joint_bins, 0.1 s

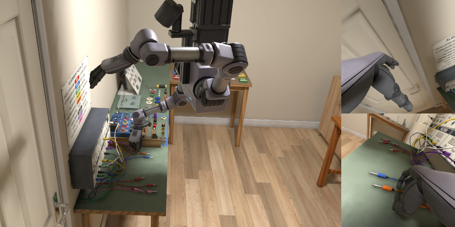R joints -13 29 83 71 -67 -74, 279 -356 824, -17 10 -98, 52 85 -1, 6, tips 16 31 108, 22 62 109, 5 44 75, -11 40 66, -27 38 60. L joints 0 138 86 -22 50 164, 503 367 1620, 13 -18 -98, -98 15 -16, 96, tips 15 12 123, 26 -105 124, 5 -106 125, -16 -106 122, -40 -102 103. Torso joints 655. Base. Camera 572 1514 2103, -23 -86 -47, -97 24 4

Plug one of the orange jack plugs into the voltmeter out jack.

130 125 124 126 129 125 18 128 128 128 128 128 128 128 128 128 128 128 128 128 128 128 128 128 128 128 128 128 255 128 128 128 128 128 128 128 128 128 128 128 128 128 128 128 128 128 128 128
